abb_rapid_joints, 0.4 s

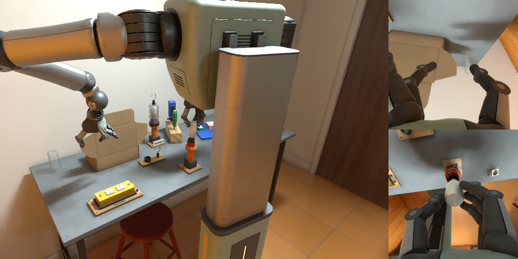R joints 93 26 -118 120 -66 -12 -96, 390 -112 1011, 1 -1 -100, 11 -99 1, 34, tips 0 -24 145, 23 20 146, 0 27 147, -23 20 146. L joints 76 68 -112 121 -47 -44 56, 458 338 977, 41 11 -91, -25 97 1, 63, tips 0 41 145, 23 -102 129, 0 -40 146, -23 -102 129. Torso joints 928. Camera -589 459 1518, 77 -46 -43, -49 -87 5
T_ROB_R: MoveAbsJ [92.6,26.2,-118.1,120.0,-65.6,-11.7,-95.6], vmax, fine, tool0;
T_ROB_R: g_MoveTo 33.6;
T_ROB_R: Set_thumb [0.0,-24.1,144.9];
T_ROB_R: Set_index [23.0,19.5,146.0];
T_ROB_R: Set_middle [0.0,27.2,147.3];
T_ROB_R: Set_ring [-23.0,19.6,146.1];
T_ROB_L: MoveAbsJ [75.9,67.6,-111.6,121.4,-47.2,-44.0,55.5], vmax, fine, tool0;
T_ROB_L: g_MoveTo 63.4;
T_ROB_L: Set_thumb [0.0,41.4,144.8];
T_ROB_L: Set_index [23.0,-102.4,129.0];
T_ROB_L: Set_middle [0.0,-39.7,146.5];
T_ROB_L: Set_ring [-23.0,-102.4,129.0];
Set_torso [927.8];

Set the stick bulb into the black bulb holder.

T_ROB_R: MoveAbsJ [92.4,25.5,-119.1,119.8,-64.7,-13.0,-102.8], vmax, fine, tool0;
T_ROB_R: g_MoveTo 19.2;
T_ROB_R: Set_thumb [0.0,-22.7,144.9];
T_ROB_R: Set_index [23.0,21.3,146.4];
T_ROB_R: Set_middle [0.0,21.1,146.3];
T_ROB_R: Set_ring [-23.0,21.3,146.5];
T_ROB_L: g_MoveTo 64.1;
T_ROB_L: Set_thumb [0.0,41.4,144.7];
T_ROB_L: Set_index [23.0,-101.6,129.6];
T_ROB_L: Set_middle [0.0,-40.1,146.5];
T_ROB_L: Set_ring [-23.0,-101.6,129.6];
